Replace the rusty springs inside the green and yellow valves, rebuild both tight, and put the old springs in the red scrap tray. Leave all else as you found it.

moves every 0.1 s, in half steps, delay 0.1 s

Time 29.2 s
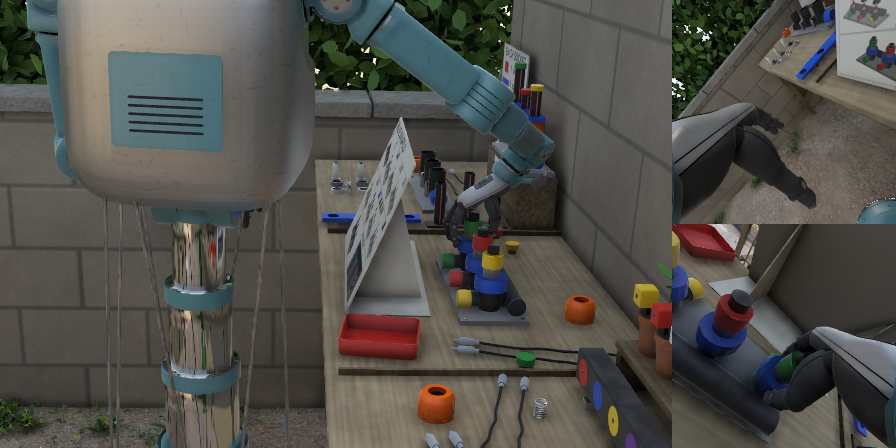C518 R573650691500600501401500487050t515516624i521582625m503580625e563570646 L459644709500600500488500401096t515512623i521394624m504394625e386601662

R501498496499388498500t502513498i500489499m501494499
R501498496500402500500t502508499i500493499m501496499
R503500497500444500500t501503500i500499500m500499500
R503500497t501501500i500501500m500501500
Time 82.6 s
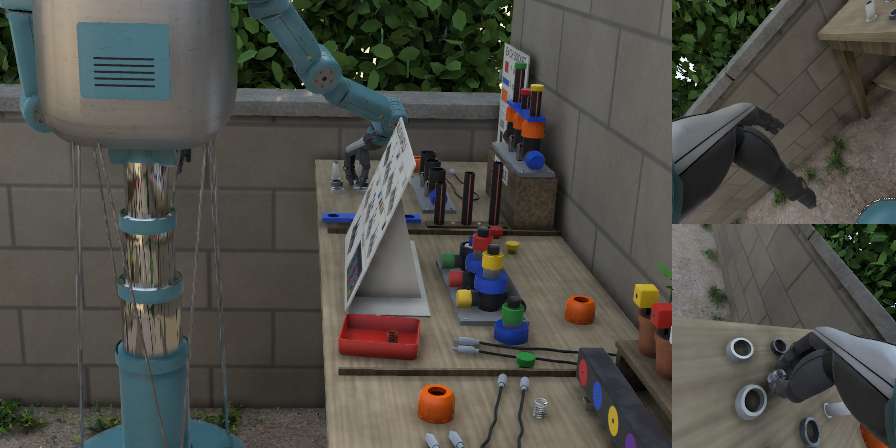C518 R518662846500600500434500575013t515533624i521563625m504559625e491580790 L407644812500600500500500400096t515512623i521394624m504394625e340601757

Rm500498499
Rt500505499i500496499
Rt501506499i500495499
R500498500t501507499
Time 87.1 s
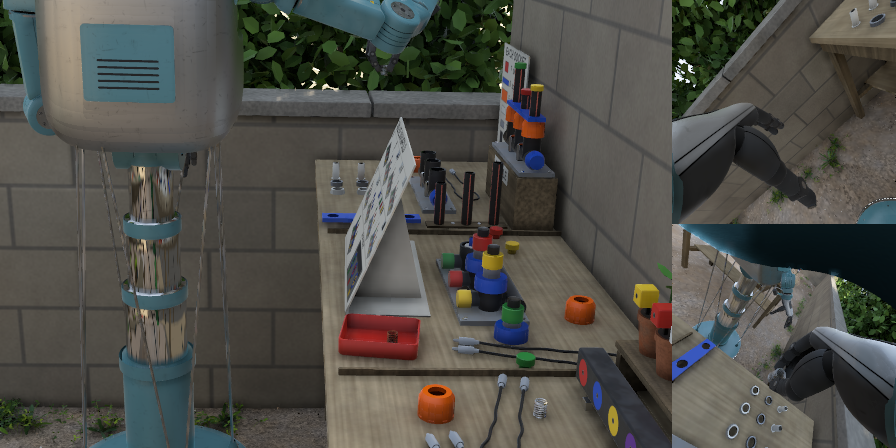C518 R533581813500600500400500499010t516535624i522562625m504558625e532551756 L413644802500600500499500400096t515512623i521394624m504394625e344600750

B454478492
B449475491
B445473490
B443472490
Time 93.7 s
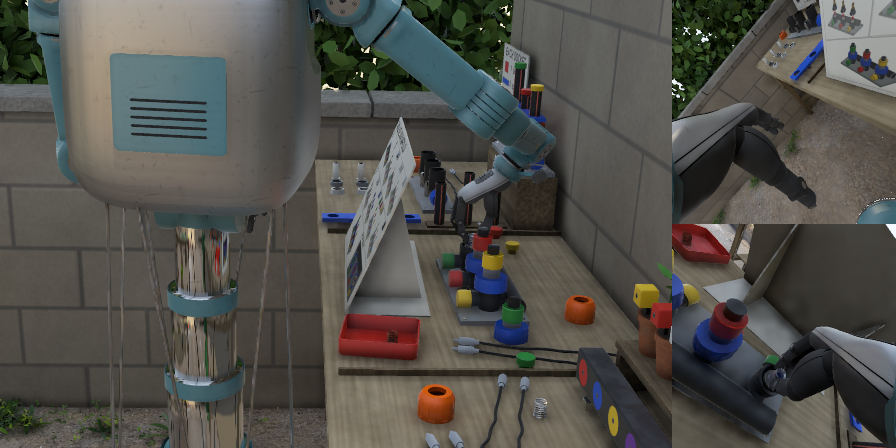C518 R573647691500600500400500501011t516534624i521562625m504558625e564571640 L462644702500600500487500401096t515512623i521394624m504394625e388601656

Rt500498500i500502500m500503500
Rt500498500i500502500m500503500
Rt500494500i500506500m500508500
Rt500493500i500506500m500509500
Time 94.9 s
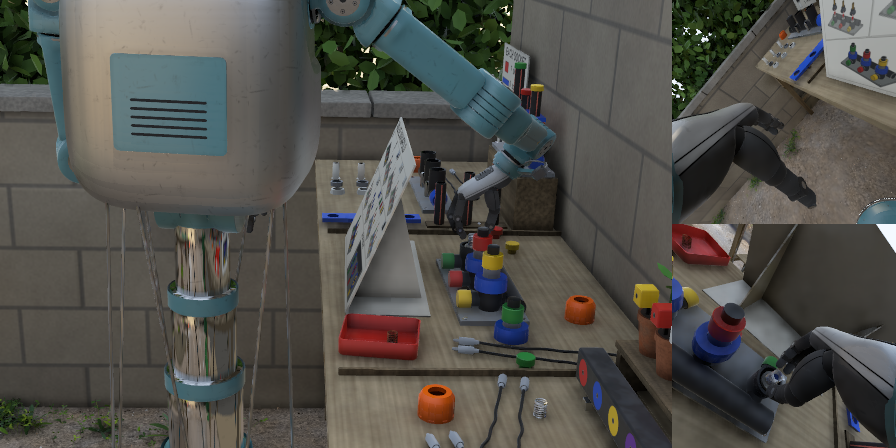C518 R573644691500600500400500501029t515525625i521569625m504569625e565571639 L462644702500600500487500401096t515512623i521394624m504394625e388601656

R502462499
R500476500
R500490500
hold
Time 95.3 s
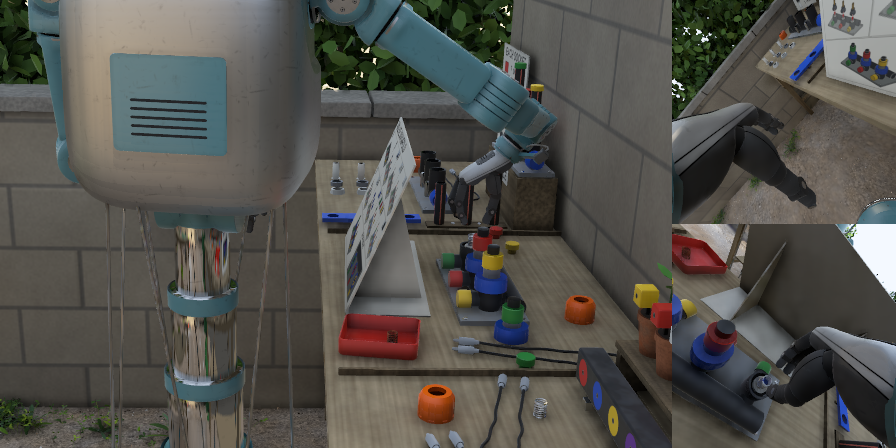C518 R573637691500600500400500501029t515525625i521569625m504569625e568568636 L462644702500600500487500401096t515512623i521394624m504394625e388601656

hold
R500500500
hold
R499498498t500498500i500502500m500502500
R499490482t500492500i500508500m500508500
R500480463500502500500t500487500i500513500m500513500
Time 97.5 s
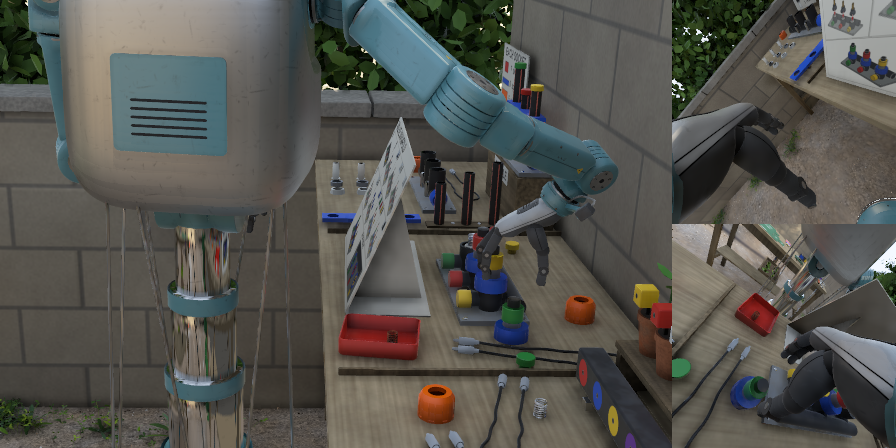C518 R579640614499600501405499530075t515501625i522592626m504592626e548562582 L462644702500600500487500401096t515512623i521394624m504394625e388601656

R501502498498502499500
hold
hold
R500504500
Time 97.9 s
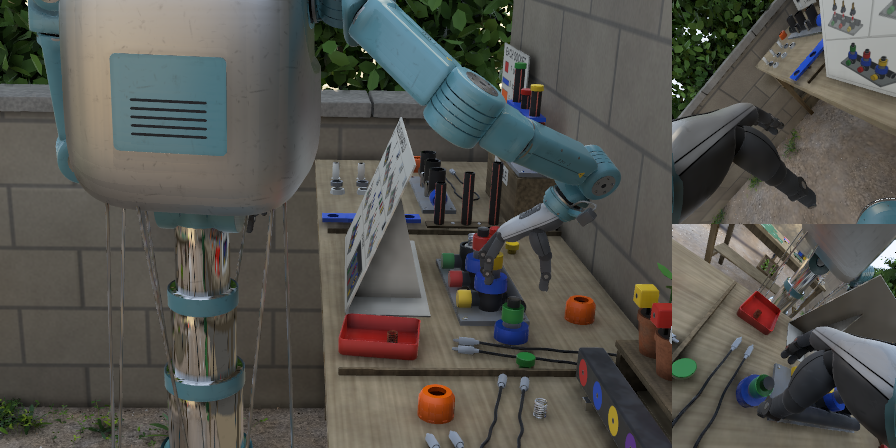C518 R579641613500600500405500531075t515501625i522592626m504592626e548562582 L462644702500600500487500401096t515512623i521394624m504394625e388601656

R501516502
R501532504
R503556503
R501574502t500502500i500498500m500497500
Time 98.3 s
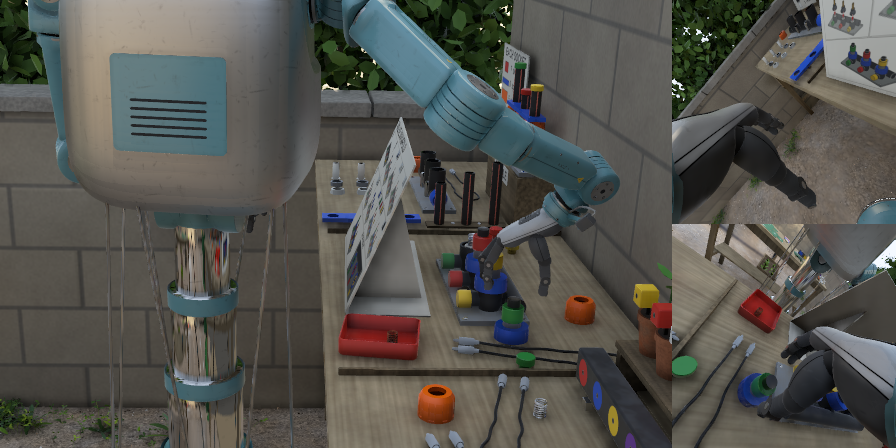C518 R579644614500600500405500531075t515501625i522592626m504592626e548564584 L462644702500600500487500401096t515512623i521394624m504394625e388601656

R500570500t500504500m500498500
R500558500t501520500i499488500m500493499
R500544500t500501500i499500500m500499500
R501532502i500501500
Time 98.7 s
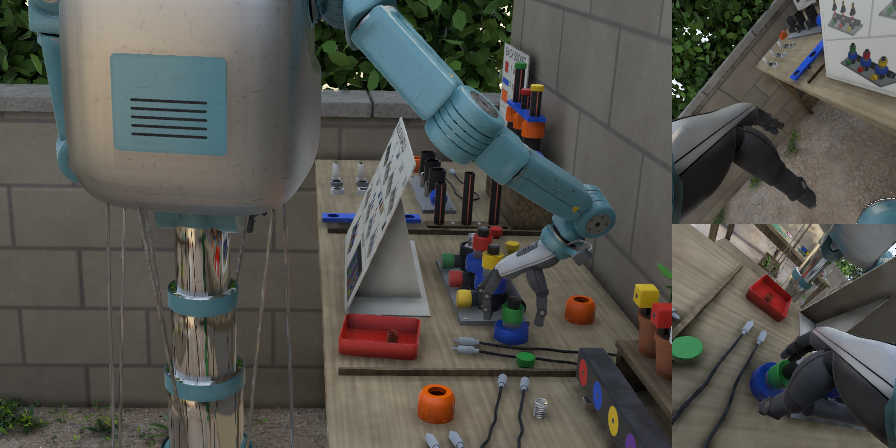C518 R580659614500600500405500531066t515507625i521588626m504589625e550571592 L462644702500600500487500401096t515512623i521394624m504394625e388601656

R500516500
hold
hold
Rt500502500i500499500m500497500
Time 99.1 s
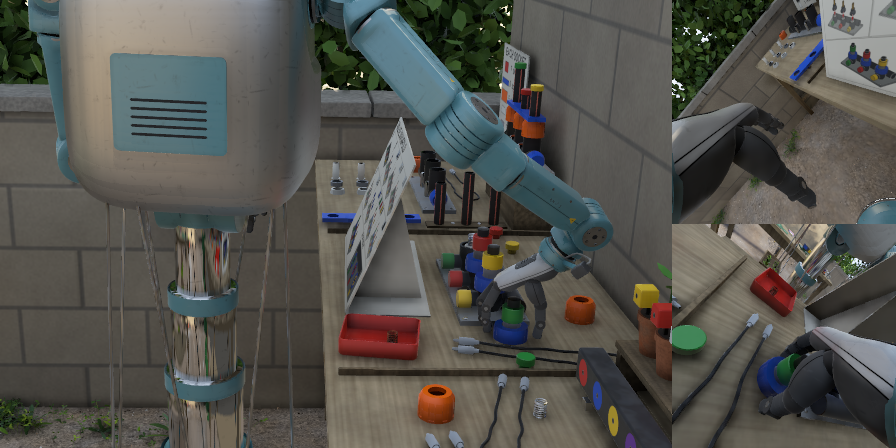C518 R580663614500600500405500531069t515505625i521589626m504589626e551573595 L462644702500600500487500401096t515512623i521394624m504394625e388601656

Rt500507500i500493500m500492500
Rt500511500i500489500m500488500
Rt500510500i500490500m500495500
R500500500t500503500i500496500m500495500
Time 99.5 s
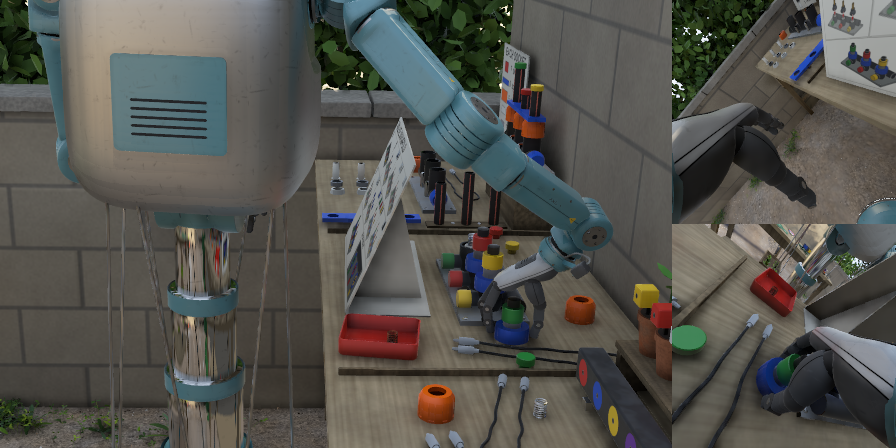C518 R580663614500600500405500531055t515511625i521581626m504581626e550573595 L462644702500600500487500401096t515512623i521394624m504394625e388601656

Rt501507499i500495499m500497499
Rt502526495i499484497m500491497
Rt504543488i499473494m500485496
Rt504547485i499471492m500484496
Rt504548483i499468491m501481495
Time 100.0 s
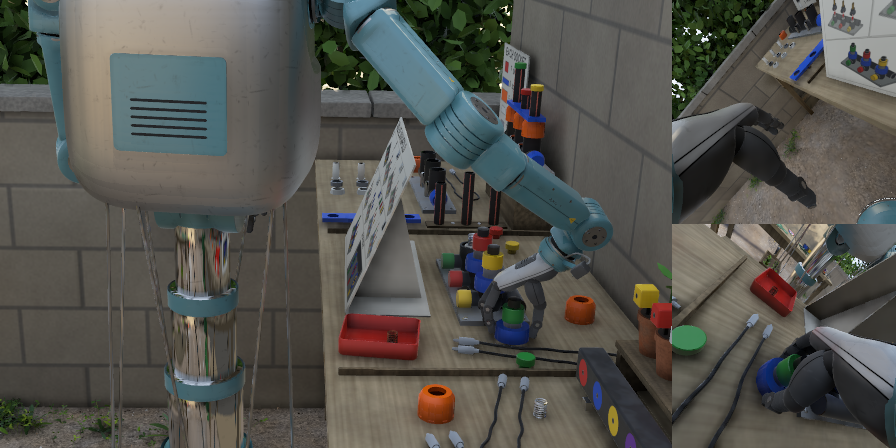C518 R580663614500600500405500531051t515513624i521579625m504579625e550573595 L462644702500600500487500401096t515512623i521394624m504394625e388601656

Rt504545485i499469491m501482495
Rt503539488i499473493m501484496
Rt502532492i498478495m501487497
R500498500t501524495i498483497m501490498
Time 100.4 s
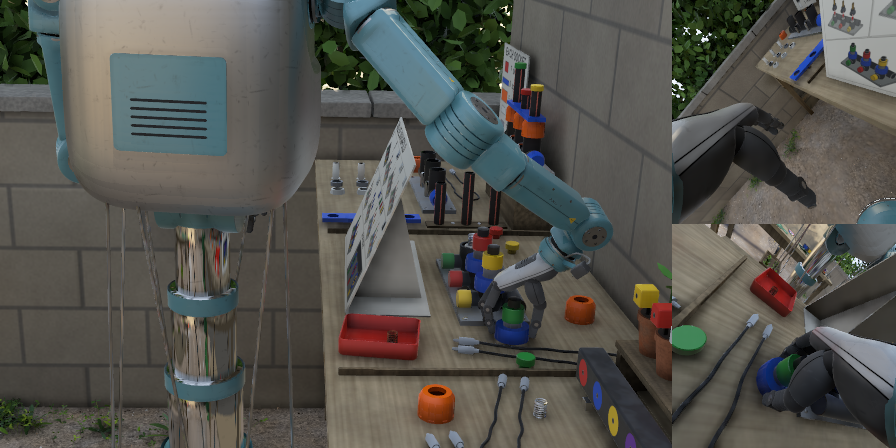C518 R580663614500600500405500531050t515514624i522579625m504579625e550573595 L462644702500600500487500401096t515512623i521394624m504394625e388601656

R500486500t501516498i499489499m501493499
R500470500t501510499i499493499m501495499
R500456500t501508500i499494500m500495500
R498444501500498500500t501512499i499493499
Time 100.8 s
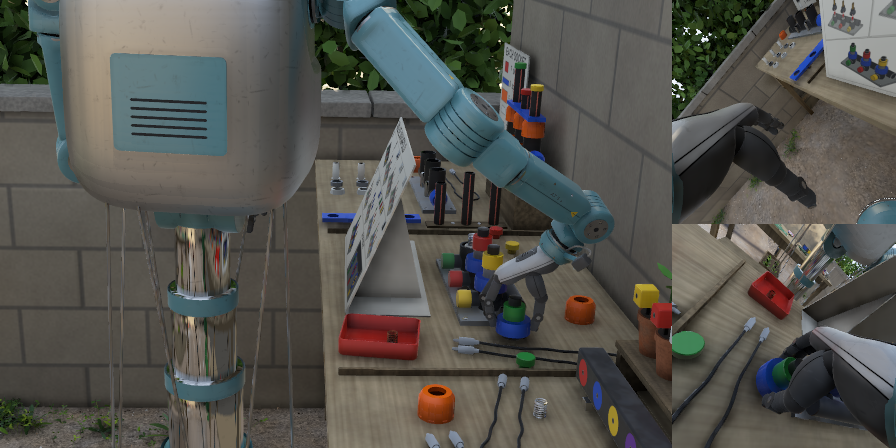C518 R580658614500600500405500531053t515512624i521579625m504579625e550572593 L462644702500600500487500401096t515512623i521394624m504394625e388601656

R497430505500488500500t501521497i499487498m500492499
R496418509501478502500t502535492i499479496m501488497
R495410514502472501500t504544487i499473493m501484495
R494406516502468501500t503542488
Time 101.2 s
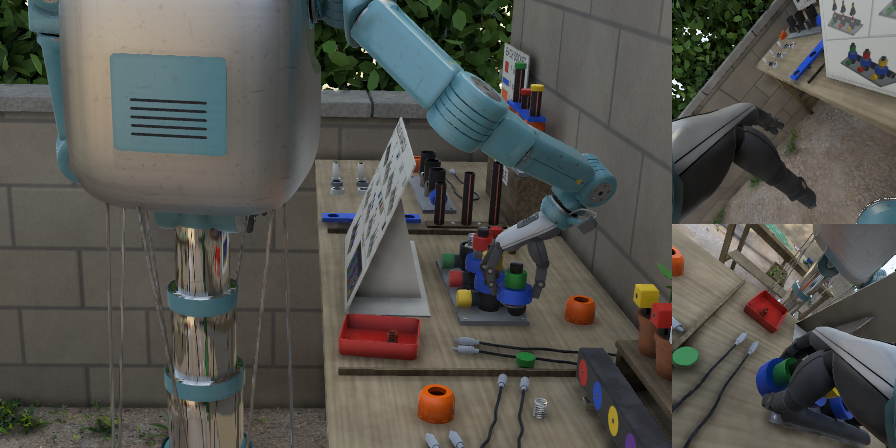C518 R579643615500600500402500521051t515512624i521578625m504578626e550564585 L462644702500600500487500401096t515512623i521394624m504394625e388601656

R492410529500466500500t503539490i499475494m501486496
R489420544500464500500t502534492i499478496m501487497
R486436562501464502500t502528495i499483497m501490498
R486454578499464502500t501520497i499488498m501492498e546482537
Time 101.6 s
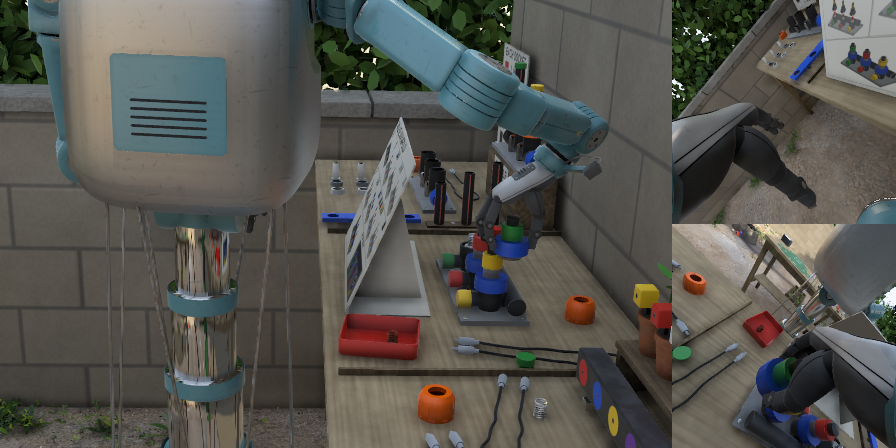C518 R577624623500600500400500495051t515513624i522578625m504578626e553556582 L462644702500600500487500401096t515512623i521394624m504394625e388601656

R485472589498466501500t501515498i499491499m501494499e552488554
R485484595500468500500t501512499i499493499m501495499e551494565
R486490599502468501500e552494577
R488494599502466501500t501519497i499489498m500493498
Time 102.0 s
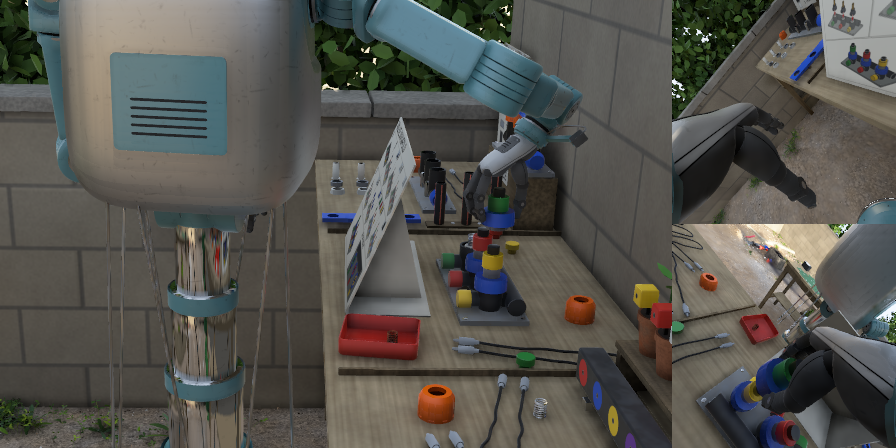C518 R574619642500600500405500470052t515511624i522579626m504579626e563553592 L462644702500600500487500401096t515512623i521394624m504394625e388600656

R491498596501462502500t502529495i499483497m500490498
R494500589500462500500t503539490i499477495m500487496
R496502576502468499500t503539489i499476494m501486496
R498504559502474499500t503538490
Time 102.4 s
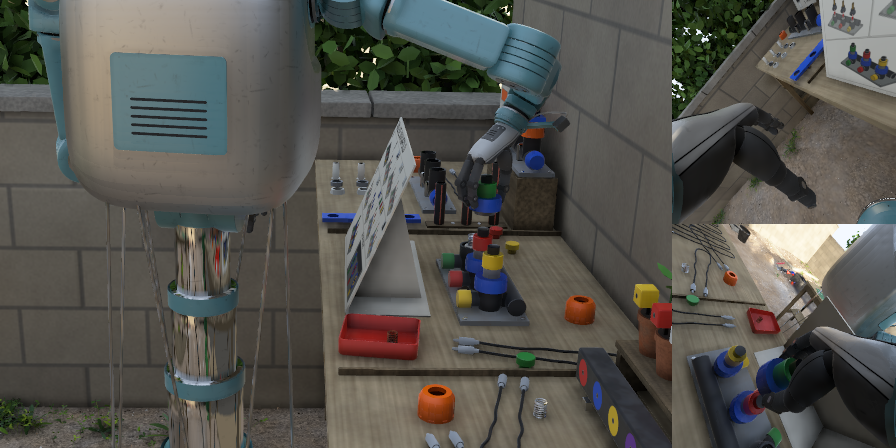C518 R572619662500600499417500445051t515513624i522578625m504578625e574548613 L462644702500600500487500401096t515512623i521394624m504394625e388600656

R499504550500476500500t503535491i498478495m501487496
R501510556501474502500t502531493i498480496m501488497
R500522568502472501500t501524496i498485498m501491498
R498530569502472499500t501516498i499490499m501493499e479552574
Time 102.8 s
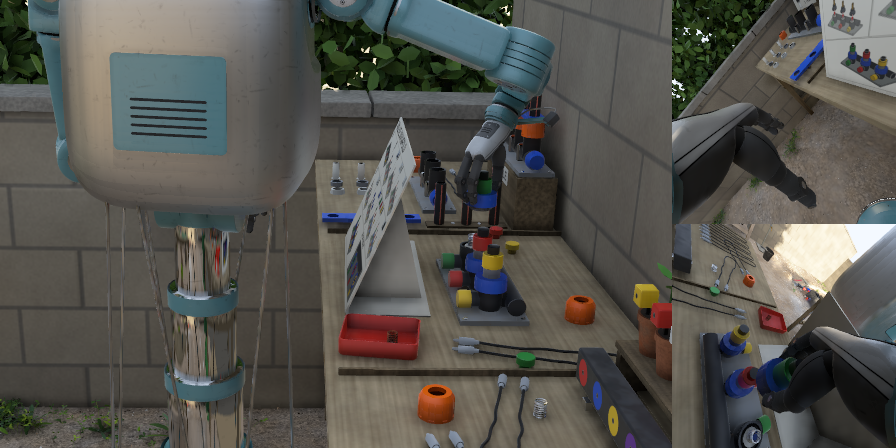C518 R572621674499600499429499430051t515513624i522578625m504578625e576551627 L462644702500600500487500401096t515512623i521394624m504394625e388600656

R498532561502478499500t501512499i499492499m501495499e484528571
R499536550502484499500t501511499i499493499e486518562
R501544541501488498500t501514499i499491499e483518557
R501542535501490498500t501523497i499486498m500492498e480520547
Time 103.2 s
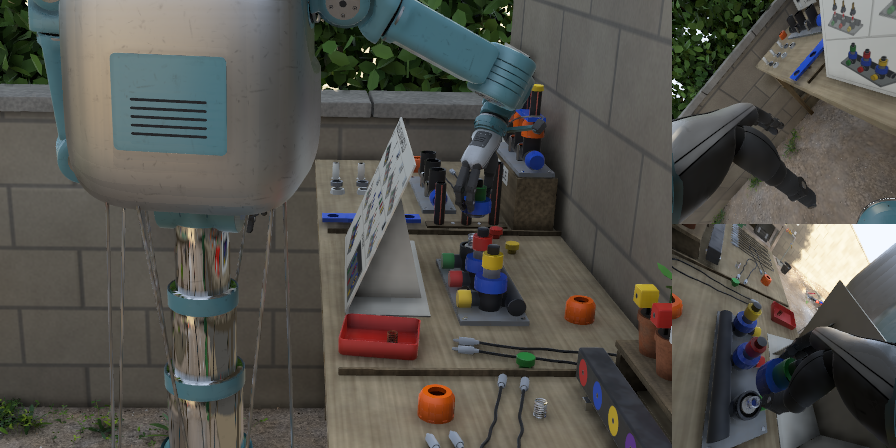C518 R572629686499600500440499420052t515511624i521579626m504579626e572559642 L462644702500600500487500401096t515512623i521394624m504394625e388600656

R501534525500494500500t502535492i499479496m500488497e481518536
R500522515500496500500t503540489i499476494m501486496
R502510506t503538490
R501502502t503535491i498477495
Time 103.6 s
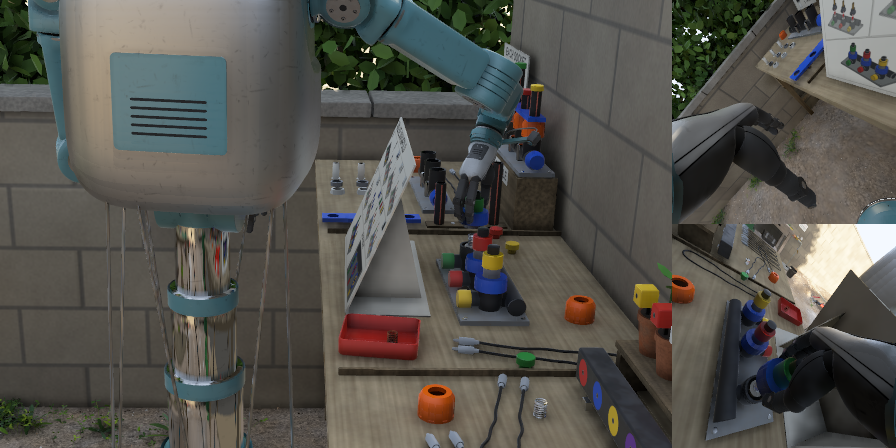C518 R572635691500600499444499417051t515513624i522578625m504579626e568563650 L462644702500600500487500401096t515512623i521394624m504394625e388600656

Rt502531493i498480496m501487497
Rt502526495i498484497m500489497
Rt501520497i499487498m500492498
R500500500t501516498i499490499m501493499
R500506500t501513499i499492499m501494499
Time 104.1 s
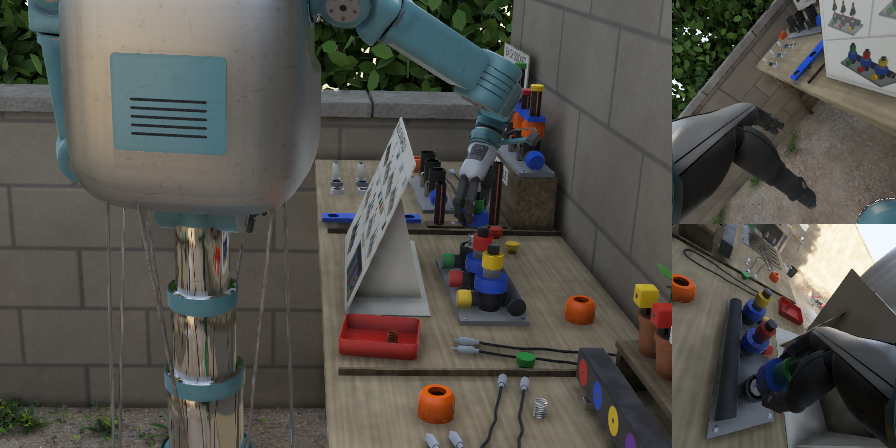C518 R572635691500600500444500417051t515512624i521578625m504578625e568563651 L462644702500600500487500401096t515512623i521394624m504394625e388600656

R499514498
R499522498t501520497i499488498m501492498
R499526498t502530494i499482497m501489497
R500526500t503537491i499478495m501487496
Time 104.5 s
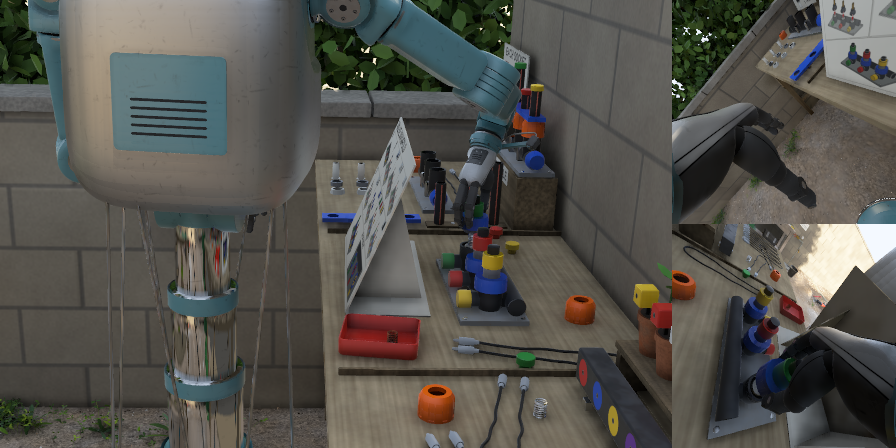C518 R572637691500600500444500417052t515511625i521578626m504578626e567565651 L462644702500600500487500401096t515512623i521394624m504394625e388600656

R500526500t503537491i498477495
R500526500t503535491i498478495
R500522500t502533493i498479496
R501516502t502529494i499481496m501489497
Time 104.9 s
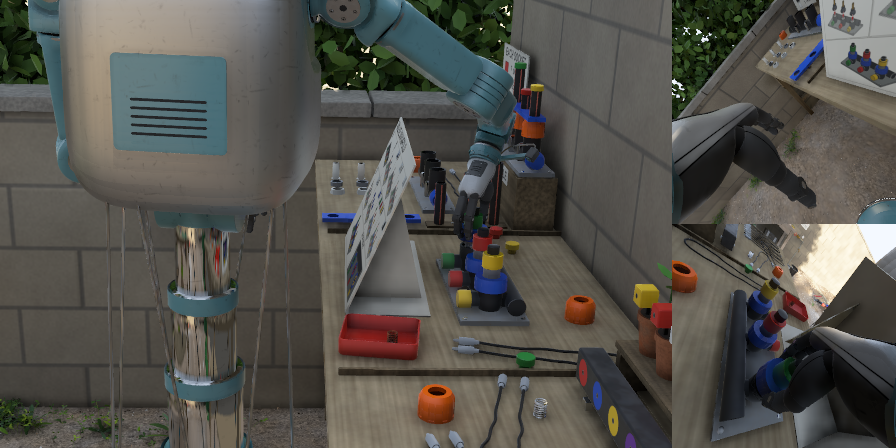C518 R572644690500600500444499417051t515513624i521578625m504578625e564567654 L462644702500600500487500401096t515512623i521394624m504394625e388600656

Rt502525495i499484497m501490497
Rt501521497i499487498m501492498
Rt501518498i499489499m501493499
Rt501517498i499490499
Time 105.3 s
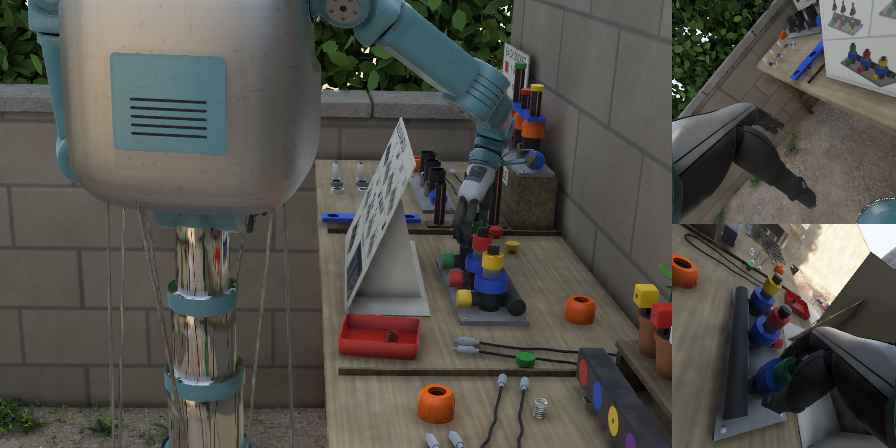C518 R572646691500600500444500417051t515512624i521578625m504578625e563568655 L462644702500600500487500401096t515512623i521394624m504394625e388600656

R499506498t501518498i499489499
R499516498t501524496i499486497m501491498
R500518500500524500500t501512499i499493499m500495499
R501510502500568500500t500499500i500501500m499500500
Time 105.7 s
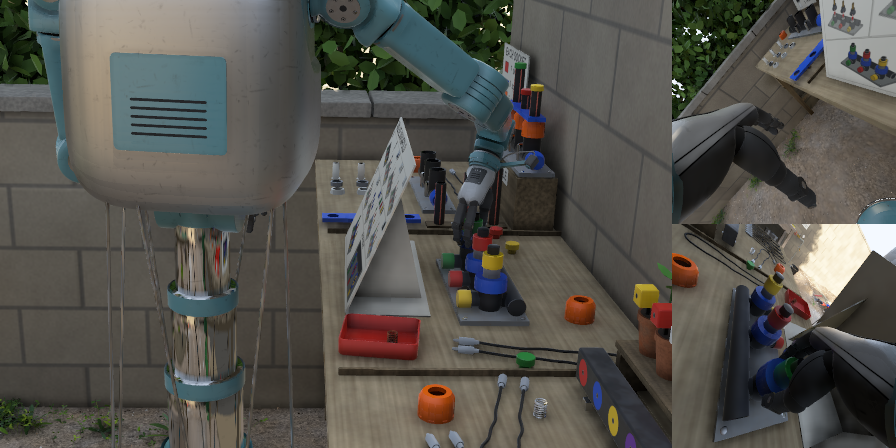C518 R572648690500600500444500417052t515512624i521578626m504578626e562569655 L462644702500600500487500401096t515512623i521394624m504394625e388600656

R500504500502602499500t501500500i500500501m500499500
R500504500500612500500t500504500i499498500
R502502501500614500500t501515499i499492499m501496499
R502502501500614500500t502527496i499484497m500491498
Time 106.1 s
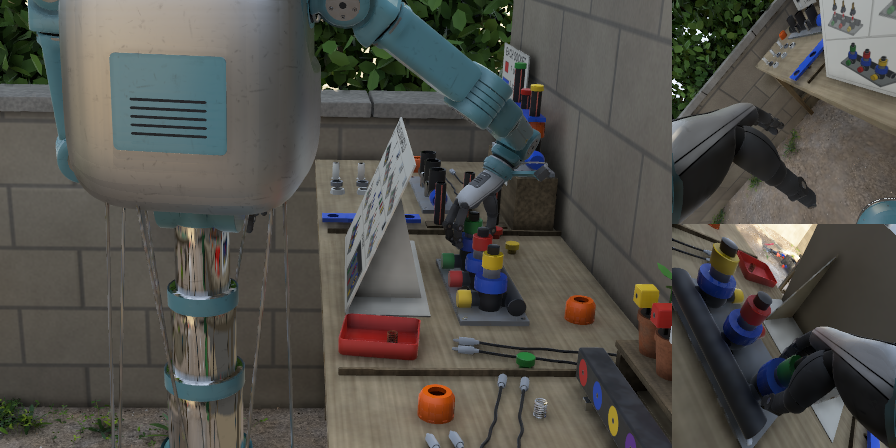C518 R572649690500600500406500467054t515510624i522580626m504579626e564570649 L462644702500600500487500401096t515512623i521394624m504394625e388600656

R502500499502614499500t503537491i499476495m500487497e520486393
R502500499502614499500t503534492i499477495
R502500499500614500500t502530493i499480496m501489497
R502500499500614500500t502525495i499483497m501491498
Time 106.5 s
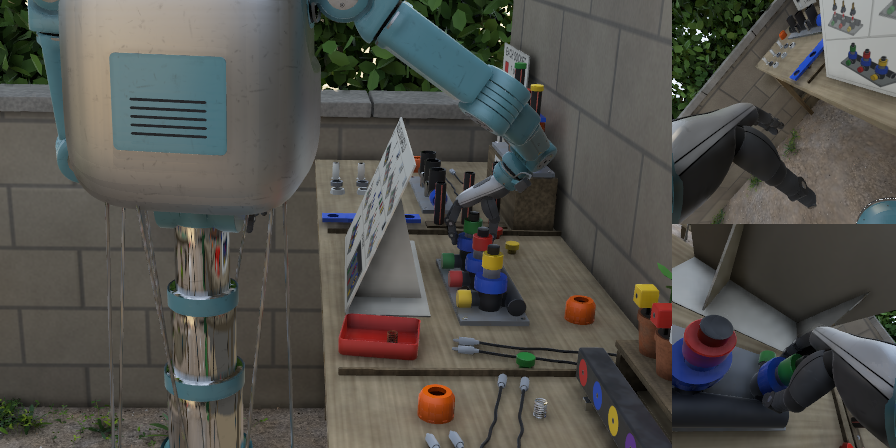C518 R572649690501600500408500538051t515514624i522580626m504579625e568567627 L462644702500600500487500401096t515512623i521394624m504394625e388600656

R502498499502590499500t501519497i499487498m501493498
R500498500502544501500t501513499i499490499m500494499
Rt501510499i499492499m500495499
R501498502500502500500t501507499i499493499m500496499
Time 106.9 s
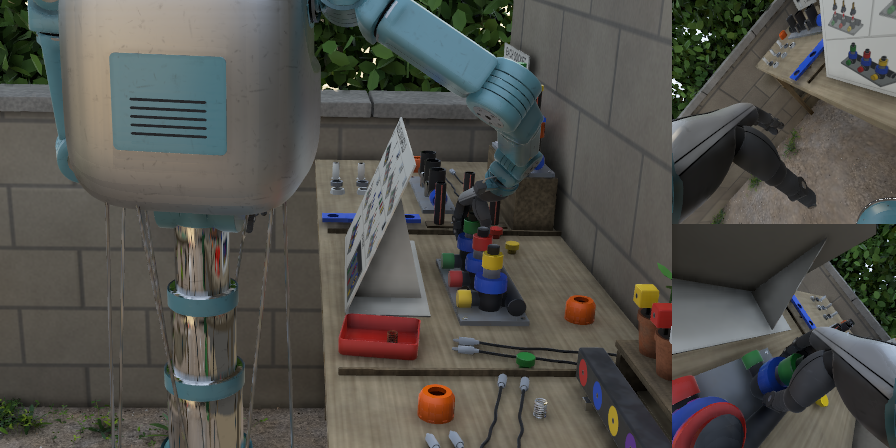C518 R572649691500600500455500589052t515513624i522580626m504580625e568563614 L462644702500600500487500401096t515512623i521394624m504394625e388600656

Rt501509499i499492499m500495499
R502498499t501514499i499489499m501493499
Rt501507500i499495500m500497500
Rt500501500i500501500m500501500
Rt500499500i500501500
R500500500500498500500t500498500i500501500m500502500
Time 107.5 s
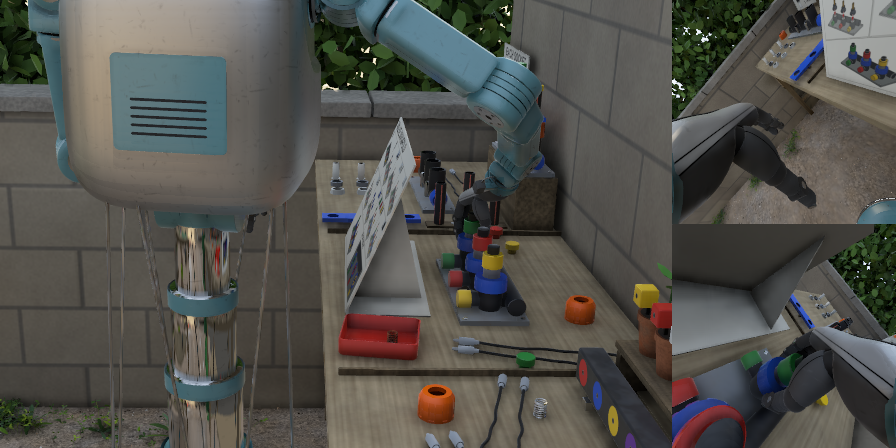C518 R572649691500600500456500590054t515512625i522581626m504580626e568563613 L462644702500600500487500401096t515512623i521394624m504394625e388600656

R500500500500474500500t500497500i500502500m500502500
R500500500500432500500t500497500i500502500m500503500
R500500500500400500500t500496500i500504500m500504500
R500498500500390500500t500498500i499502500
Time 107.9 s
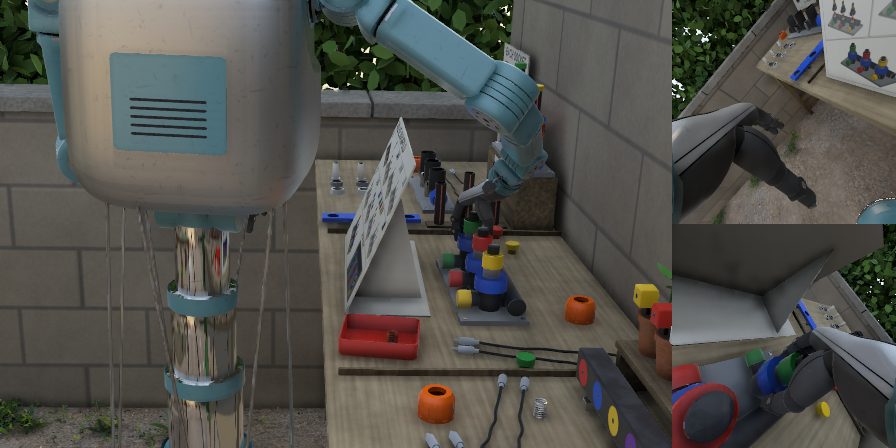C518 R572649690500600500436500577059t515510625i522584626m504583626e568565618 L462644702500600500487500401096t515512623i521394624m504394625e388600656

R500498500500388500500
R498498501498386501500
R498498501498386499500t500505500i500496500m500495500
R500498500498388499500
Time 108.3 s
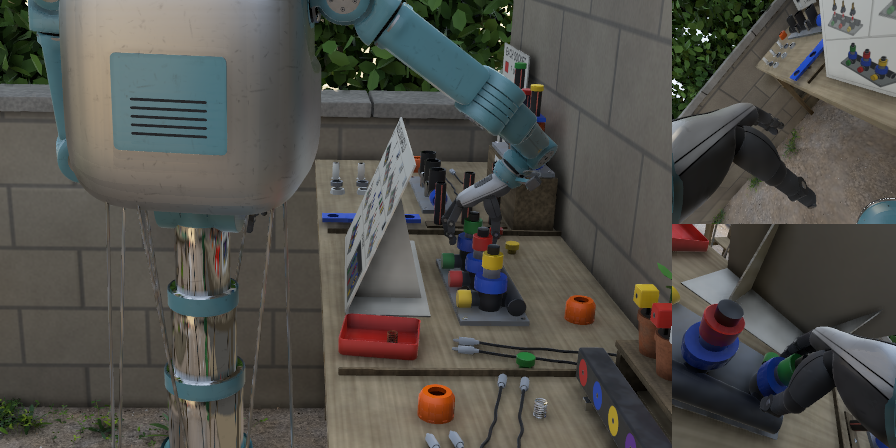C518 R572649691499600501400499505063t515508625i521586626m504586626e566569639 L462644702500600500487500401096t515512623i521394624m504394625e388600656

R502498499498412499500m500495500
R500498500498456499500t500499500i500496500m500496500
R500500500500514500500t500508499i500495499m500497499
R500502500500568500500t501527496i499484498m501492498
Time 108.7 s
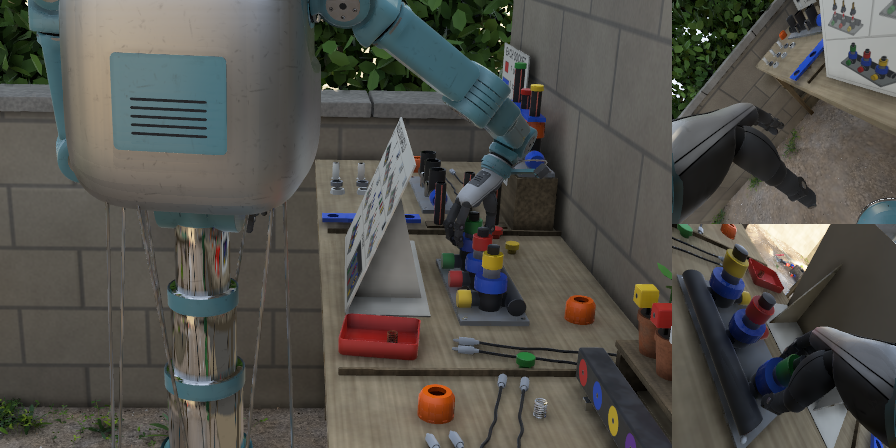C518 R572648691500600500415500448056t515511625i521582626m504581626e563569652 L462644702500600500487500401096t515512623i521394624m504394625e388600656

R502502499499600498500t504544487i499474494m501487496e521496428
R499502498500612500500t505545486i499471493m501485496
R499500498500614500500t505542487m500484496
R499500498500614500500t505536490i499475495m500486497
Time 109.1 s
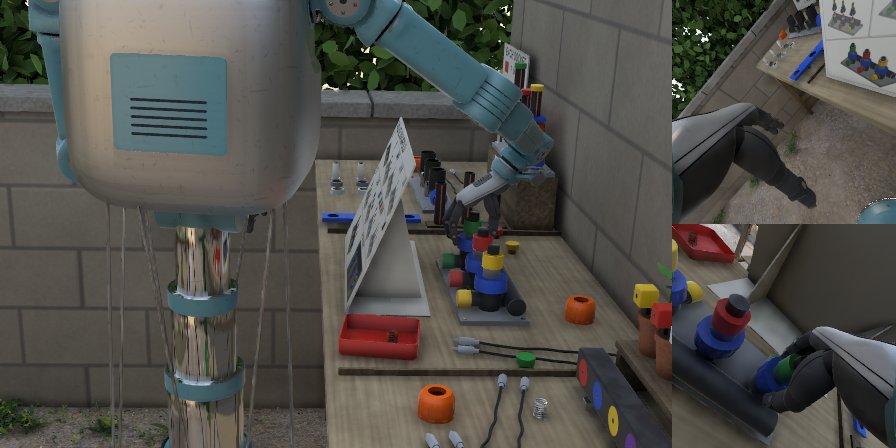C518 R572649691500600500400500508050t514514624i521580625m504579625e566569638 L462644702500600500487500401096t515512623i521394624m504394625e388600656

R499502498500612500500t504529494i499480497m500489498
R499502498500612500500t504521496i499485498m501492499e505466407
R499500498502588499500t502511499i499493500m500496500
R499500498502544501500t499500500i500499500m500499500
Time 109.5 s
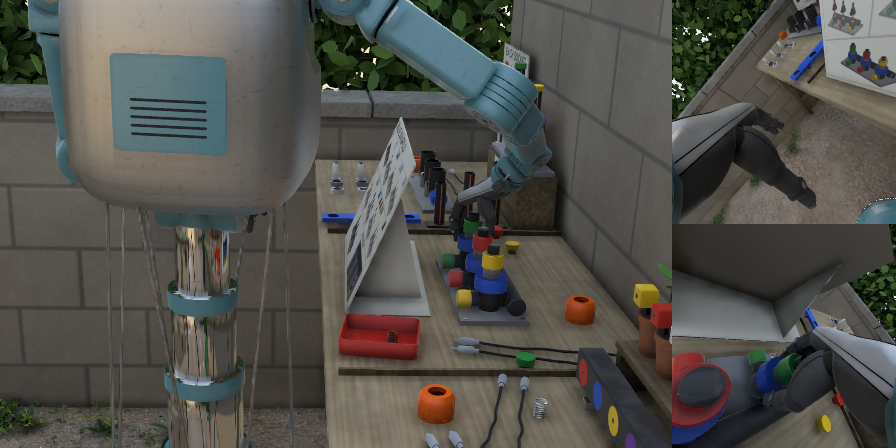C518 R572649691500600499439501579051t514514625i522581625m504579625e568564617 L462644702500600500487500401096t515512623i521394624m504394625e388600656

Rt499499500i500501500m500500499
R500500500500500500500t500499500m500501500
R500502500499474498500t500499500i500501500m500502500
R500502500499432498500t501498500i500502500m500502500
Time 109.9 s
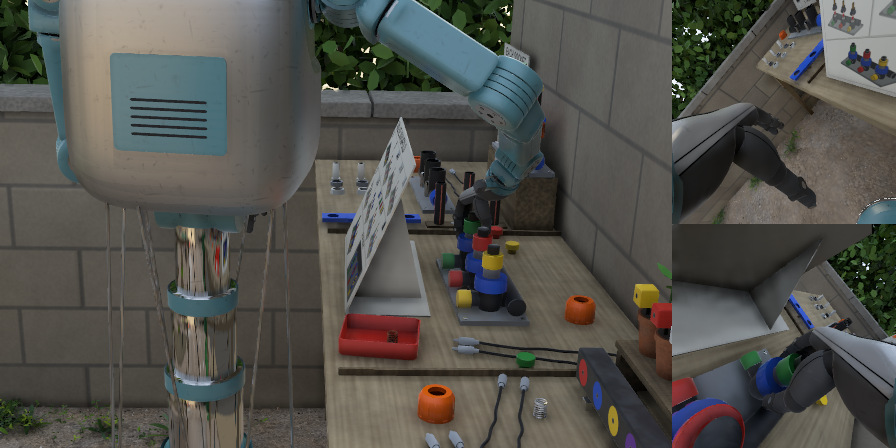C518 R572649691500600500455500589055t513512625i522583626m504581625e568562613 L462644702500600500487500401096t515512623i521394624m504394625e388601656

R498500501500400500500t501492500i500507500m500507500
R498500501500390500500t501495500m501507500
R500500500500388500500t501498500i500503500m501504500
R500500500498386501500i500498500m500499500
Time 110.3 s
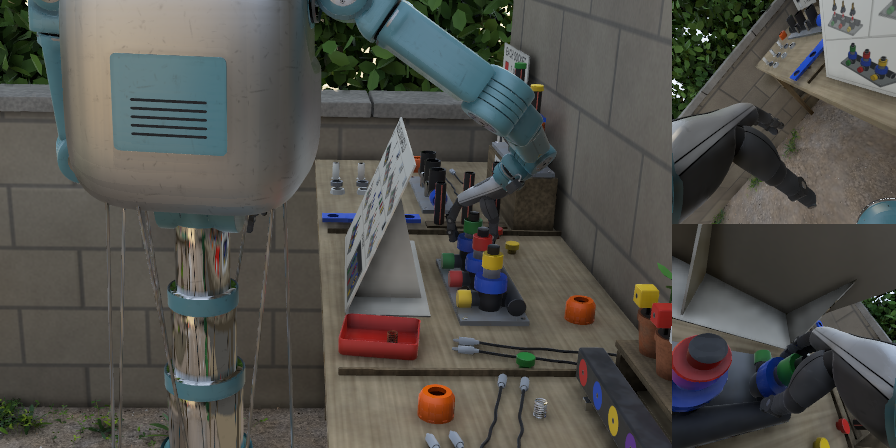C518 R572649691500600501411500546067t514506625i522588626m504587626e567568627 L462644702500600500487500401096t515512623i521394624m504394625e388601656

R501498502498386499500i499497500
R501498502498386499500t500501500m500498500
R500500500499388498500t500504500i500496500m500495500
R500500500499388498500i500496500m500495500
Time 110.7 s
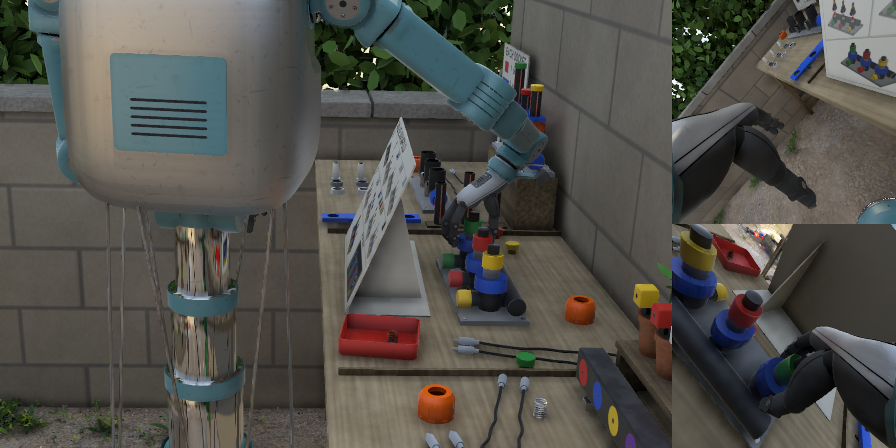C518 R572649691499600501407500464064t515507625i521587626m504586626e564570649 L462644702500600500487500401096t515512623i521394624m504394625e388601656

R502500499498412499500t500504500i500496500m500495500
R502500499498458499500t500504500i500496500m500495500
R500502500500514500500t500504500i500495500m500497500
R500502500500568500500t500507499m500497499
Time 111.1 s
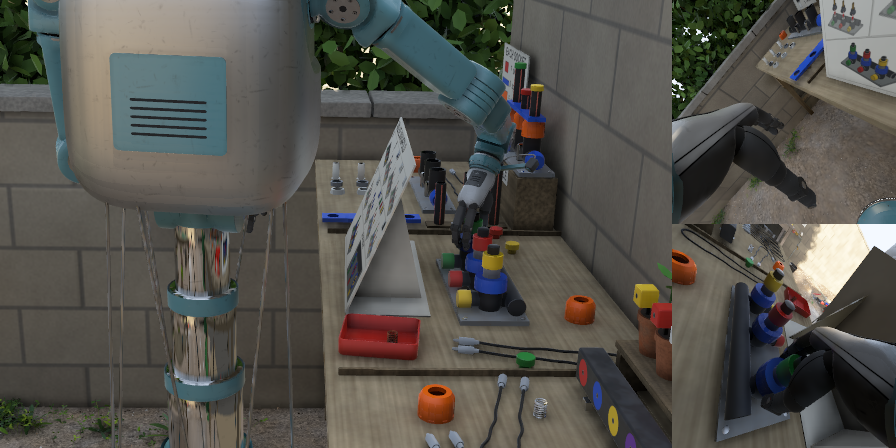C518 R572649691500600500443500418056t515511625i521582626m504581626e562569656 L462644702500600500487500401096t515512623i521394624m504394625e388601656

R500500500500600500500t502525496i499485498m500492498e515496463
R500500500500612500500t504542488i499474494m501486496
R500500500500614500500t505545486i499471493m501485496
R500500500502612499500t504542487i499472493m501484496
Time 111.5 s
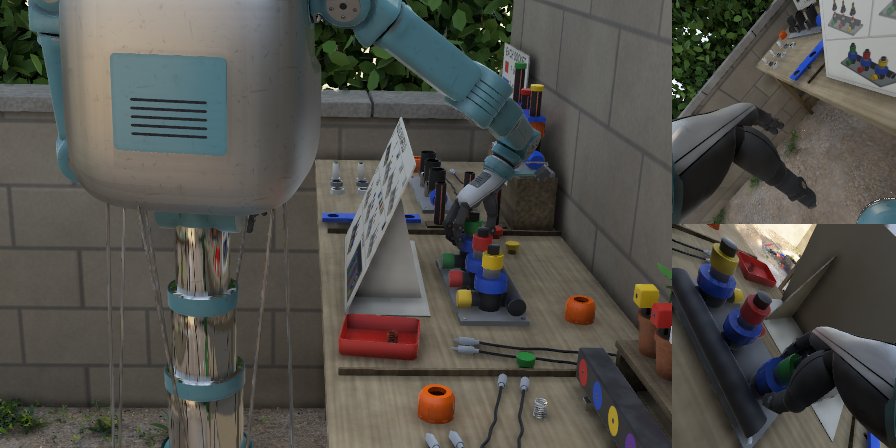C518 R572649691500600500410500457052t515513624i521580626m504579625e564569649 L462644702500600500487500401096t515512623i521394624m504394625e388600656

R499500498502612499500t504535491i499476495m500486497
R500500500500612500500t503528494i498481497m500489498
R500500500500612500500t503520497i498486498m500491499e509472398
R500502500502612499500t502514498i499490499m501494499
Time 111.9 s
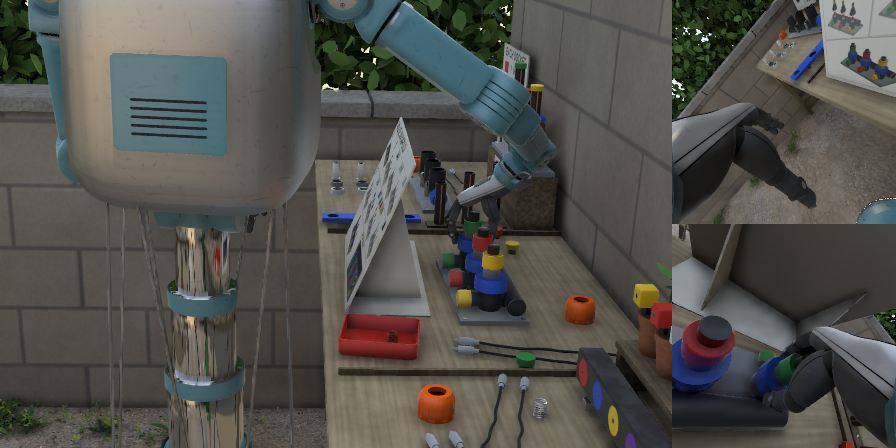C518 R572649691500600500408500539051t514514624i522580625m504579625e567568627 L462644702500600500487500401096t515512623i521394624m504394625e388600656

R500500500502588499500t501511499i499492499m501495499
R499500498502544499500t501508499i499494499m501496499
Rt501507499i499495499
R499500498500500500500t501511499i499493499m500495499
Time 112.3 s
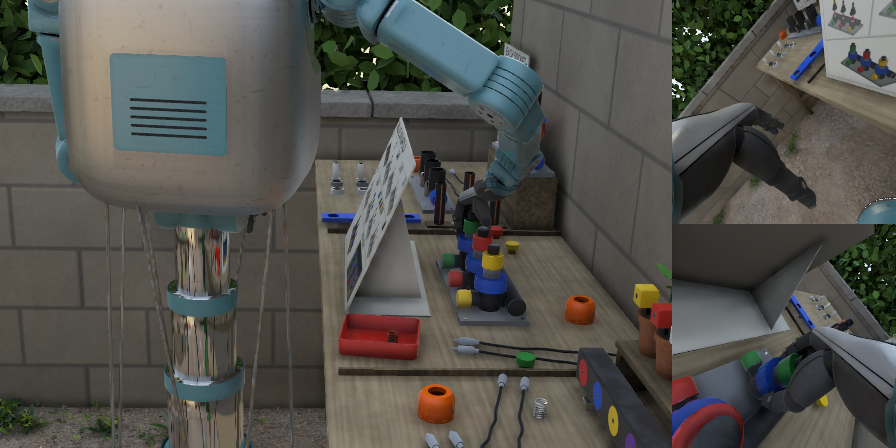C518 R572649691500600500456500590052t515512624i521580625m504579625e569562614 L462644702500600500487500401096t515512623i521394624m504394625e388601656

Rt502518498i499488499m500492499
Rt502527495i499482497m501489498
Rt501513499i500491499m501495499
Rt500499500i500501500m501500500
R500500500500498500500t500498500m500501500
Rt500498500i500502500m500502500
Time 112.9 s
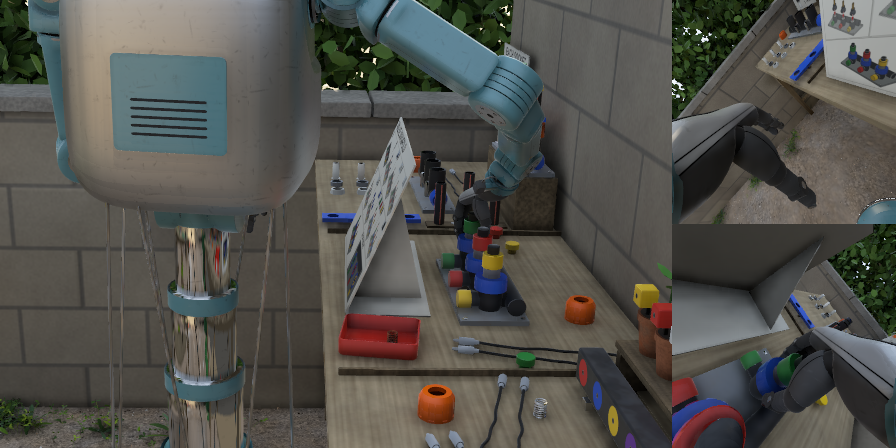C518 R572649691500600500456500590053t515512624i521581625m504580626e568562614 L462644702500600500487500401096t515512623i521394624m504394625e388601656

R499500498500474500500t500498500i500502500m500502500
R499500498500432500500t500497500i500503500m500503500
R500500500500402500500t500496500i500504500m500504500
R501500502500390500500i500503500
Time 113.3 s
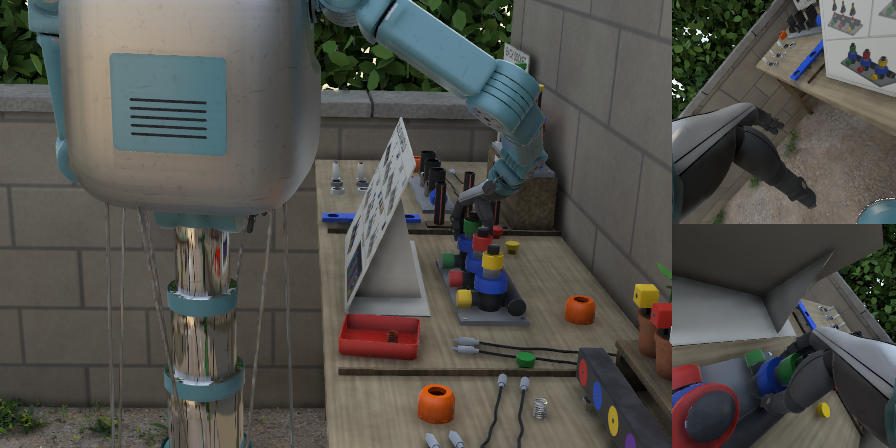C518 R572649690500600500436500577059t515510624i521584625m504583626e568565618 L462644702500600500487500401096t515512623i521394624m504394625e388601656

R501500502500386500500t500499500i500501500
R499498502500386500500
R501498502498388499500
R502500499498388499500
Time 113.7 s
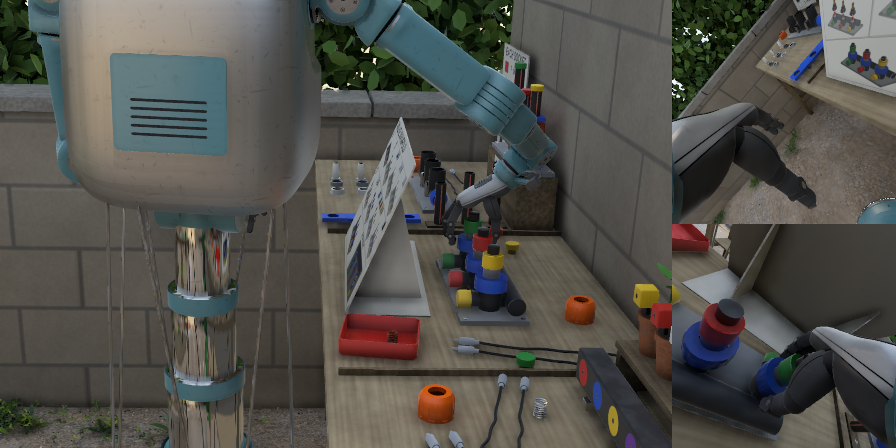C518 R572649691499600501400499505064t515507624i521586625m504586626e566569639 L462644702500600500487500401096t515512623i521394624m504394625e388601656

R500500500499388498500t500505500i500495500m500495500
R500500500499386498500
R501500502499412498500t500505500i500495500m500495500
R501500502499458498500t500501500i500499500m501500500
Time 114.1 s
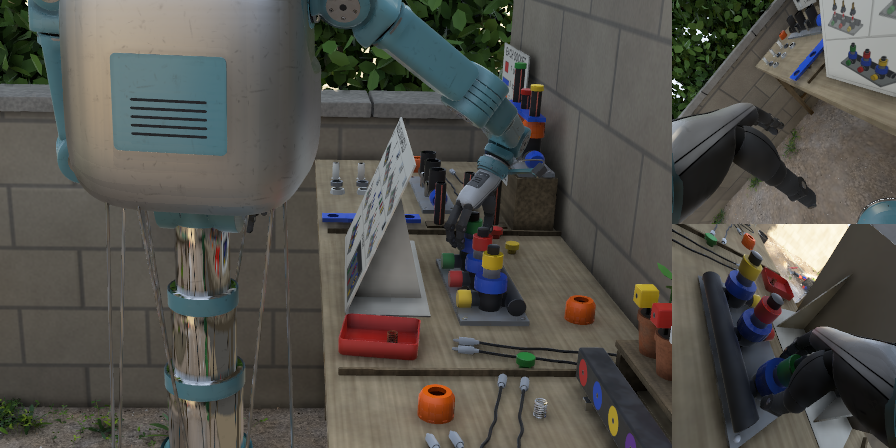C518 R572649690499600500429500429058t515510624i521583625m504582626e562570654 L462644702500600500487500401096t515512623i521394624m504394625e388601656

R500500500500514500500t500513499i500492499m501496499
R500500500500568500500t501531494i499480497m500490498
R500502500500602500500t504547485i499470493m500484496e515496465
R499502498500612500500t505545486
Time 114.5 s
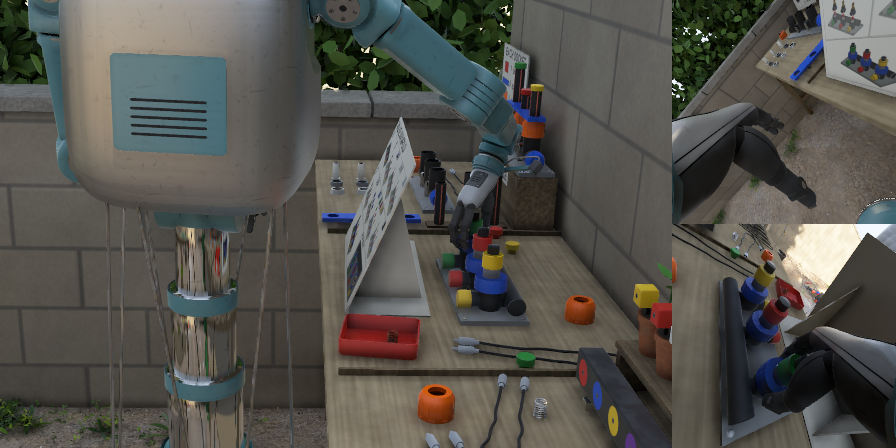C518 R572649691500600500426500432052t515513624i522580625m504580625e562570654 L462644702500600500487500401096t515512623i521394624m504394625e388601656

R499502498500612500500t504542487m501484496
R500502500500612500500t504536491i498476495m501487497
R500502500500612500500t504528494i498482497m501490498
R500502500500612500500t503520497i498487499m500493499
